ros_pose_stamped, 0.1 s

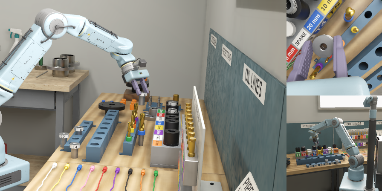R 548 -326 200, -6 -57 -82, -99 11 0, 35. Base. Camera -975 -1392 563, 81 56 -20, 58 -82 6
pose: {position: {x: 0.5483, y: -0.3259, z: 0.2002}, orientation: {x: 0.636, y: -0.712, z: 0.199, w: 0.222}}
gripper: {position: 0.0351}
base: {forward: 0.0000, left: 0.0000, turn_left: 0.000}

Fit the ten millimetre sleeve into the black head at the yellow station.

pose: {position: {x: 0.5527, y: -0.3781, z: 0.2061}, orientation: {x: 0.635, y: -0.712, z: 0.202, w: 0.221}}
gripper: {position: 0.0000}
